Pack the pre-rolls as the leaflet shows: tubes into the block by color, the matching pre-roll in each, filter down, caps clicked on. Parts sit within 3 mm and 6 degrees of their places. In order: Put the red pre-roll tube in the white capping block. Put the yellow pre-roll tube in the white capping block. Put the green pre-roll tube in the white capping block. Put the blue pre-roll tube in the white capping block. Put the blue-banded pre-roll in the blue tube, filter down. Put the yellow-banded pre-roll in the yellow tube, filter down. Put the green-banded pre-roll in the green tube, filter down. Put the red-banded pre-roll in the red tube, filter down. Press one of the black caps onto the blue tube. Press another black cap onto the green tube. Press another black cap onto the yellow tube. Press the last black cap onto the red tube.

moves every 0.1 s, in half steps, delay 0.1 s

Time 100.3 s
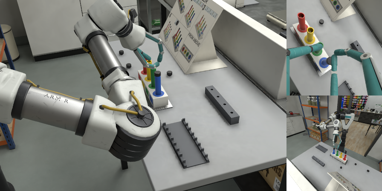C533 R505623494543578546574498433022t500462699i506503700m494503700e489601377

R450498624503478498500e494500591
R448512627503478498500e487508591
R450524626504478500500e481512585
R450534624504480500500e476516581
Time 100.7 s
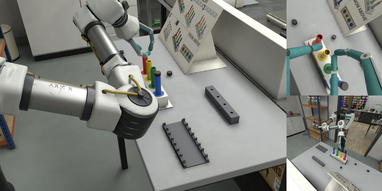C533 R497623514537577551582499442022t500462699i506503700m494503700e489601393

R451540621504480500500e472518576
R451550618503480498500e469520574
R452556615505480497500e467520571
R454566611505482497500e463524566
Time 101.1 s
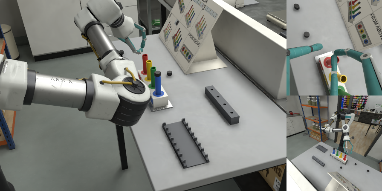C533 R489630533532576556587499452022t500462699i506503700m494503700e484603407

R456574606504482500500e459526563
R460584598504484500500e458528557
R463590587504484500500
R470588569
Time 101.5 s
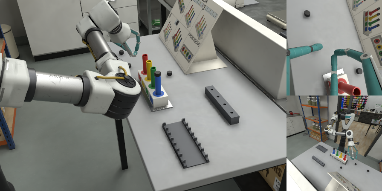C533 R483642550526575560592500460022t500462699i506503700m494503700e478607418

R478578547502492499500
R487552527502494499500
hold
hold
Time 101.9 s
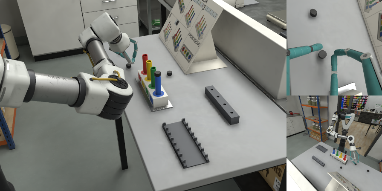C533 R480654558524575562593500464022t500462699i506503700m494503700e472611423

R497500502
hold
hold
R492514498
R487532494e495514492
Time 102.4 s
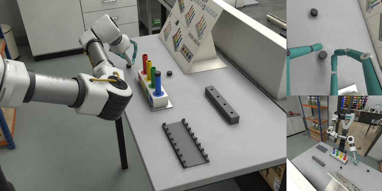C533 R479654559524574563594500465022t500462699i506503700m494503700e472612423

R487544494e492518491
R491542496e493516493
R493532500
R491522501
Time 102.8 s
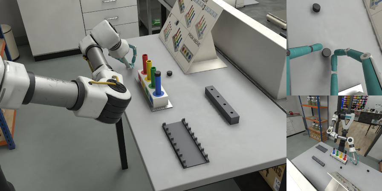C533 R478660558524574563594500465022t500462699i506503700m494503700e471614422

hold
R494504502
hold
hold
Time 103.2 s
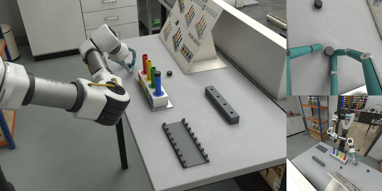C533 R477663558524574563594500465022t500462699i506503700m494503700e470616422

Rm501500499
Rm502499499
Rt500503500i496498499m503498500
Rt500505500m504498500
Rt500505500
Rt500505500
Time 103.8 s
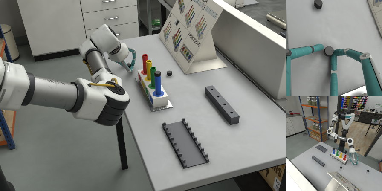C533 R477663558524574563594500465018t500466699i505502700m495502700e470616422

R497494499t500505500
R497478499t500505500
R499456498t500504499i492497497m508496497
R503426489500504500500t500512497i483491492m517490492
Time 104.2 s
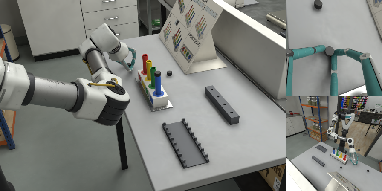C533 R477662558524574563594500465015t500470700i505502700m495503700e470616422

R509406473500510500500t500519494i474486486m526485486e528468492
R518394453500514500500t500520494i473485485m527485485e537464479
R526392436500518500500t500520494i472485485m528485485e539464468
R534398422498520501500e540468458
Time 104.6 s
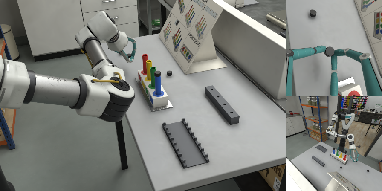C533 R480648553527574562592500460012t500472698i504502699m497502700e474612421

R539406412498520501500t500519495e540472451
R543416402497522499500e539476442
R547422397497522499500e537478439
R547432395497522499500e534480434
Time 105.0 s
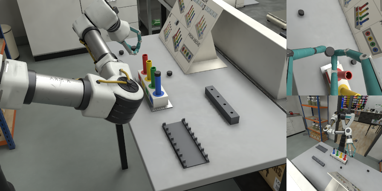C533 R487633539533574558587500450011t500472698i504502699m497502700e480607413

R549440391498524501500e531482429
R550452388498524501500e528486424
R552462384498524501500e524490419
R552480384498524501500e518498413
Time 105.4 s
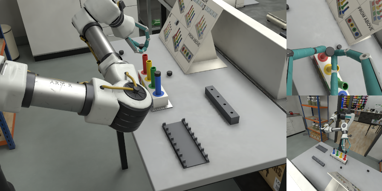C533 R495624521540575553580501440011t500472698i504502699m497502700e485604402

R551500390497524499500e513504412
R540520409497520499500e505510421
R528536432497516499500e498516437
R516530462
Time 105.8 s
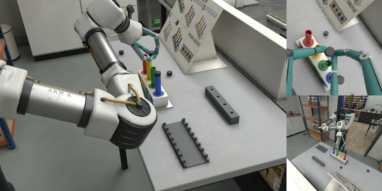C533 R504625504545575548572500431011t500472698i504502699m497502700e487605389

hold
hold
hold
hold
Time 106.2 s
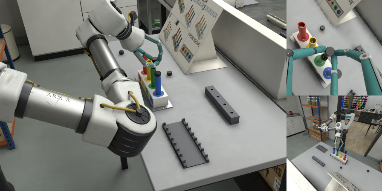C533 R506628501547576546570500428011t500472698i504502699m497502700e487606385

R497498499
R494500499
R489508497497500502500
R483516496490500504500
R483520496
R487518499
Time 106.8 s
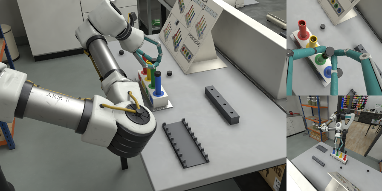C533 R505630500546577544570499428011t500472698i504502699m497502700e487607385

R493518500
R497518499
R497520499
R497520499
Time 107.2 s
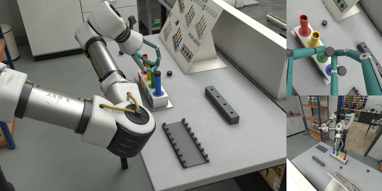C533 R504633500546578542570498428011t500472698i504502699m497502700e486608385

R496514500
hold
R498504501
R498498501
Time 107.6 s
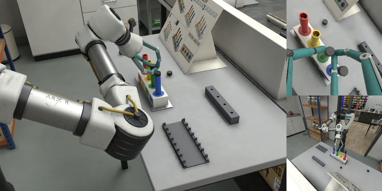C533 R504634500546578543570498428011t500472698i504502700m497502699e486609385

hold
hold
hold
Rt500491500i501502500m497501500
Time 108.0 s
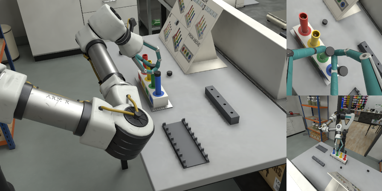C533 R504634500546578543570498428011t500472698i504502700m497502700e486609385

hold
Rt500490500i501502500
Rt500494501m500501500
Rt500499501
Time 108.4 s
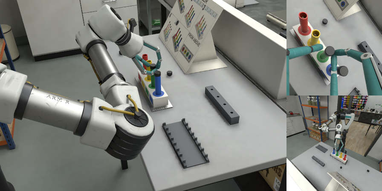C533 R504635500546578542570498428022t500462698i506503700m494503700e486609385

hold
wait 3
R499480498500498500500e508484495
R503464501500494500500
R512462511500484500500
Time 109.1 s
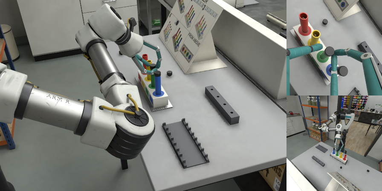C533 R504633500545578543570498429022t500462699i506503700m494503700e486608385

R521474529503472501500
R532492546503462501500
R537506559504456500500
R540520567504454500500
